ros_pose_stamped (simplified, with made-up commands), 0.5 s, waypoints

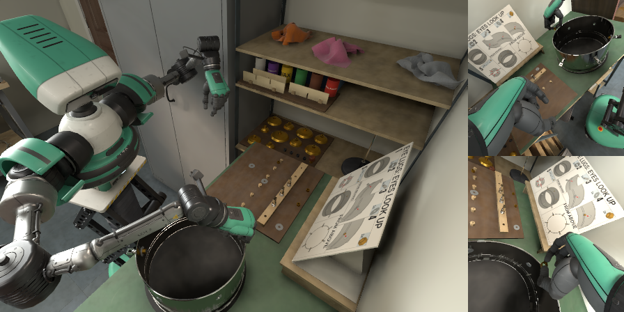R 558 -146 207, 1 0 -100, 85 53 0, 3, tips 18 33 107, 19 57 108, 6 45 63, -10 43 56, -22 42 51. L 326 238 324, -25 -10 -96, -80 58 15, 17, tips 15 -24 124, 15 -69 125, 7 -43 74, -10 -41 66, -21 -39 59. Base. Camera 656 -498 833, -22 70 -68, 95 30 0
right_pose: {position: {x: 0.5581, y: -0.1463, z: 0.2072}, orientation: {x: 0.485, y: 0.875, z: 0.000, w: 0.003}}
right_gripper: {position: 0.0025}
right_thumb: {thumb_x: 0.0182, thumb_y: 0.0334, thumb_z: 0.1069}
right_index: {index_x: 0.0188, index_y: 0.0568, index_z: 0.1081}
right_middle: {middle_x: 0.0064, middle_y: 0.0450, middle_z: 0.0627}
right_ring: {ring_x: -0.0099, ring_y: 0.0425, ring_z: 0.0559}
right_little: {little_x: -0.0218, little_y: 0.0420, little_z: 0.0506}
left_pose: {position: {x: 0.3264, y: 0.2378, z: 0.3239}, orientation: {x: 0.457, y: -0.879, z: -0.014, w: 0.137}}
left_gripper: {position: 0.0169}
left_thumb: {thumb_x: 0.0148, thumb_y: -0.0243, thumb_z: 0.1242}
left_index: {index_x: 0.0152, index_y: -0.0695, index_z: 0.1250}
left_middle: {middle_x: 0.0066, middle_y: -0.0429, middle_z: 0.0738}
left_ring: {ring_x: -0.0097, ring_y: -0.0407, ring_z: 0.0659}
left_little: {little_x: -0.0214, little_y: -0.0394, little_z: 0.0593}
base: {forward: 0.0000, left: 0.0000, turn_left: 0.000}

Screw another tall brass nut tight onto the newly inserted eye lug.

right_pose: {position: {x: 0.5508, y: -0.1427, z: 0.2073}, orientation: {x: 0.511, y: 0.859, z: 0.003, w: -0.027}}
right_gripper: {position: 0.0000}
right_thumb: {thumb_x: 0.0195, thumb_y: 0.0395, thumb_z: 0.1038}
right_index: {index_x: 0.0197, index_y: 0.0516, index_z: 0.1048}
right_middle: {middle_x: 0.0064, middle_y: 0.0455, middle_z: 0.0628}
right_ring: {ring_x: -0.0100, ring_y: 0.0427, ring_z: 0.0559}
right_little: {little_x: -0.0213, little_y: 0.0416, little_z: 0.0508}
left_pose: {position: {x: 0.3325, y: 0.2316, z: 0.3152}, orientation: {x: 0.482, y: -0.859, z: -0.018, w: 0.171}}
left_thumb: {thumb_x: 0.0153, thumb_y: -0.0251, thumb_z: 0.1242}
left_index: {index_x: 0.0148, index_y: -0.0699, index_z: 0.1250}
left_middle: {middle_x: 0.0066, middle_y: -0.0429, middle_z: 0.0732}
left_ring: {ring_x: -0.0097, ring_y: -0.0407, ring_z: 0.0661}
left_little: {little_x: -0.0212, little_y: -0.0395, little_z: 0.0593}
base: {forward: -0.0001, left: 0.0000, turn_left: 0.000}
